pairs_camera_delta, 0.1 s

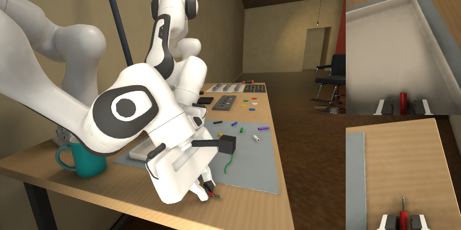R 67 149 393, 52 85 -4, -51 27 -82, 17. L -5 71 652, -34 93 -12, -70 -16 69, 24. Camera 270, -6 -96 -28

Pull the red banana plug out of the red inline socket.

R: position x=+0 y=+0 z=-1 rotation rx=+0.0 ry=+0.0 rz=-0.1 grip=+7 | L: position x=+0 y=+0 z=+0 grip=+2
